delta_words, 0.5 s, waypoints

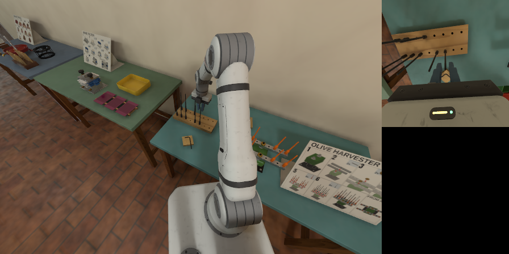R 63 622 641, 1 100 1, 87 0 -50, 18. Base. Camera 808, 0 79 62, 100 0 0

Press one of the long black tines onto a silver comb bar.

R down 2 tipleft 1 close 18 B500500500
